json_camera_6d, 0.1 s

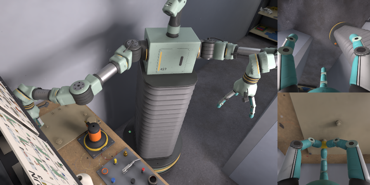R -571 185 1078, -15 77 62, 26 63 -73, 16, tips 0 -15 134, 14 8 134, -15 9 134. L 457 55 939, -5 72 70, -99 5 -13, 142, tips 0 82 147, 71 -41 147, -71 -41 147. Base. Camera 929, 5 -72 -69
{"right": {"position": [-0.571, 0.185, 1.078], "rotation": [0.956, -0.052, 0.289, 0.255, 0.635, -0.729], "gripper": 0.016, "thumb": [0.000, -0.015, 0.134], "index": [0.014, 0.008, 0.134], "middle": [-0.015, 0.009, 0.134]}, "left": {"position": [0.457, 0.055, 0.939], "rotation": [0.127, 0.696, -0.707, -0.991, 0.052, -0.126], "gripper": 0.142, "thumb": [0.000, 0.082, 0.147], "index": [0.071, -0.041, 0.147], "middle": [-0.071, -0.041, 0.147]}, "base": [0.000, 0.000, 0.000]}

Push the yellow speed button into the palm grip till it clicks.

{"right": {"position": [-0.571, 0.186, 1.078], "rotation": [0.956, -0.053, 0.289, 0.256, 0.634, -0.730], "gripper": 0.012, "thumb": [0.000, -0.014, 0.131], "index": [0.011, 0.007, 0.130], "middle": [-0.011, 0.006, 0.130]}, "left": {"position": [0.457, 0.055, 0.939], "rotation": [0.127, 0.695, -0.708, -0.991, 0.051, -0.127], "gripper": 0.142, "thumb": [0.000, 0.082, 0.147], "index": [0.071, -0.041, 0.147], "middle": [-0.071, -0.041, 0.147]}, "base": [0.000, 0.000, 0.000]}
